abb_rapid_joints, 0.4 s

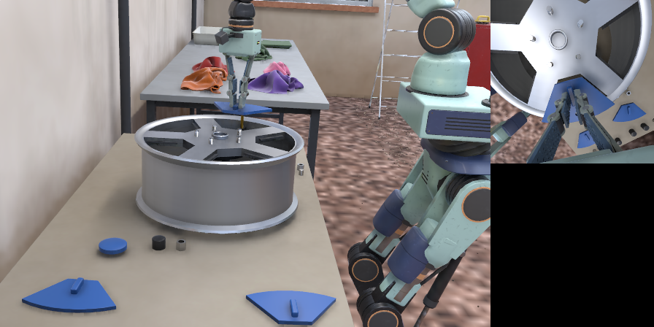R joints 36 40 43 101 -33 53 -53, 527 -37 252, 0 0 -100, 97 -26 0, 11. Torso joints 385. Base. Camera 432 1375 567, 4 -94 -33, -100 -6 5
MoveAbsJ [36.2,39.8,43.3,101.0,-33.5,52.9,-53.3], vmax, fine, tool0;
g_MoveTo 10.6;
Set_torso [385.4];
Set_base [0.0,0.0,0.0];

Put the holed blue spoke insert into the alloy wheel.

MoveAbsJ [35.5,41.3,42.0,101.6,-34.7,50.9,-52.6], vmax, fine, tool0;
g_MoveTo 0.0;
